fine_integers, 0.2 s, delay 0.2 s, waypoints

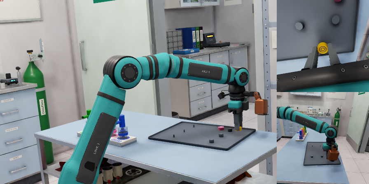R 829 -308 46, 0 0 -100, 99 11 0, 26. Camera -708 -1081 530, 74 65 -17, 64 -76 -8
82923,-30804,4598,-20939,-23360,28,2586

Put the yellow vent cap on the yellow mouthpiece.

78000,-20876,7511,-18194,-25607,0,15
